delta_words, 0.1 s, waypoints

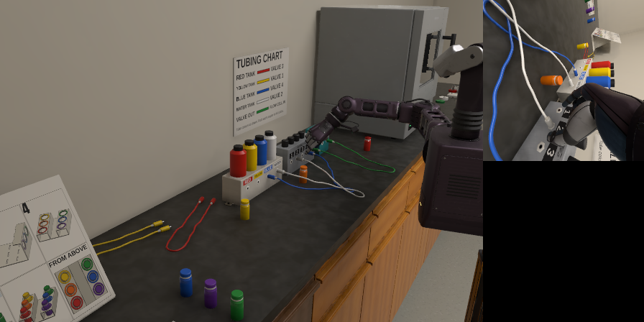R 264 552 1615, -36 82 45, -65 13 -75, 33, tips 13 8 105, 13 71 105, 5 36 62, -8 34 56, -18 33 50. Base. Camera 653, 0 35 94, 100 -1 0

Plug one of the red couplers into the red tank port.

R right 3 up 2 near 2 tipaway 0 close 19t500512500i500488500m500500501l500500500 B500500500
